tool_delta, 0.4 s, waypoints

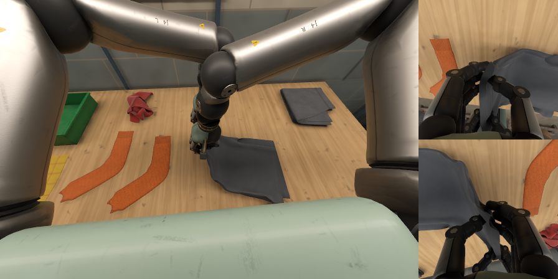R -22 455 260, -13 99 6, -99 -13 2, 4, tips 0 -8 142, 23 5 144, 0 14 147, -23 9 145. L -28 456 380, -15 99 -2, 99 15 -2, 2, tips 0 5 141, 23 -5 144, 0 -14 146, -23 -8 144. Base. Head -5 57. Camera 619, 0 84 54, 100 0 0

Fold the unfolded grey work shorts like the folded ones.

R498487479496487501496t500511495i500497499m500488496r500495498 L501514476503493500499t500491495i500503498m500510496r500503499 B500500500 E501500
